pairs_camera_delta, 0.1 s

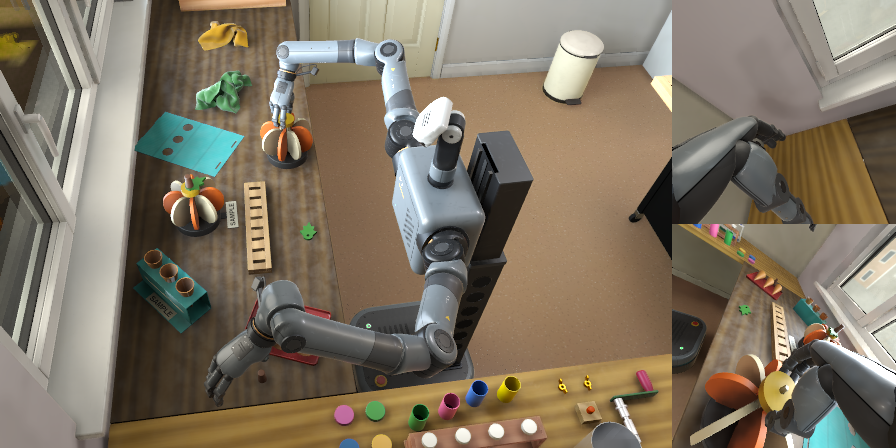R -178 -370 2029, -4 61 79, -36 73 -59, 51, tips 17 13 123, 27 82 124, 6 80 124, -13 42 57. L -199 300 1178, -3 62 78, 83 -42 37, 96, tips 17 13 122, 29 -106 123, 6 -107 125, -18 -107 121. Base. Camera 1541, 3 -62 -78

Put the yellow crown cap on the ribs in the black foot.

R: position x=+0 y=+4 z=+5 grip=-15 thumb thumb_x=+1 thumb_y=+16 thumb_z=-2 index index_x=-1 index_y=-9 index_z=-1 middle middle_x=+0 middle_y=-8 middle_z=-2 ring ring_x=+0 ring_y=+0 ring_z=+0 | L: position x=+0 y=+0 z=+0 | base forward=+0 left=+0 turn_left=+0.0
